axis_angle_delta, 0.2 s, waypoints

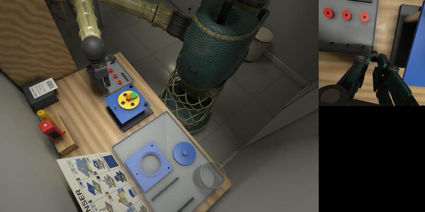R 623 -284 122, -1 0 -100, 44 90 -1, 17. Camera 916 192 879, -42 -22 -88, -60 80 9

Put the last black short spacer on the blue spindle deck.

position: 2.7 4.4 2.6; rotation: 0.09 -0.09 -0.99 4.0; gripper: 0.0
